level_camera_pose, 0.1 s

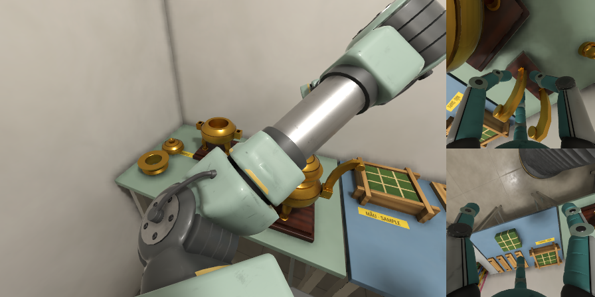R 418 231 1, 0 100 0, -28 0 96, 142, tips 0 -82 147, 71 41 147, -71 41 147. L 258 431 501, -1 100 -3, -80 1 60, 36, tips 0 26 147, 23 -13 147, -22 -13 147. Base. Head 74 37. Camera 518, 0 60 80, 100 0 0
R605558250500600500472500596142t500500500i500500500m500500500 L564608375499600497420501560036t500500500i500500500m500500500 B500500500 E500500

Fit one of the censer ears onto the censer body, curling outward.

L564612375498600495438502578036
